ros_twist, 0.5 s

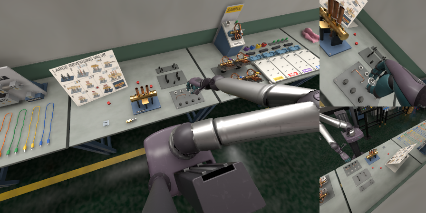R 386 -211 152, 5 1 -100, 96 26 5, 20, tips 15 28 124, 22 62 126, 4 64 125, -13 56 121, -28 58 109. Base. Camera 1 133 823, 44 -14 -89, -30 -95 0

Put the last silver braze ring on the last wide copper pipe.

twist: {linear: {x: 0.036, y: 0.160, z: 0.158}, angular: {x: 0.02, y: 0.01, z: 0.03}}
gripper: {position: 0.005}
thumb: {thumb_x: 0.000, thumb_y: 0.000, thumb_z: 0.000}
index: {index_x: 0.000, index_y: 0.000, index_z: 0.000}
middle: {middle_x: 0.000, middle_y: 0.000, middle_z: 0.000}
ring: {ring_x: 0.000, ring_y: 0.000, ring_z: 0.000}
little: {little_x: 0.000, little_y: 0.000, little_z: 0.000}
cmd_vel: {linear: {x: 0.000, y: 0.000}, angular: {z: 0.000}}
